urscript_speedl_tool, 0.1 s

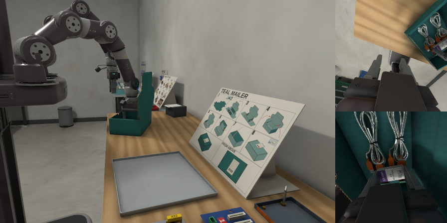R -186 315 1043, 1 100 0, 99 -1 -14, 67. L -342 162 1248, 0 100 0, 45 0 -89, 51. Base. Camera 355, 1 22 97, 100 -3 0

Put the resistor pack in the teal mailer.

speedl(in_tool([0.003, -0.003, 0.000, 0.00, 0.00, 0.00]), a=5) # right
rq_move(29) # right
speedl(in_tool([0.000, 0.000, 0.000, 0.00, 0.00, 0.00]), a=5) # left
rq_move(116) # left
set_base([0.000, 0.000, 0.00])
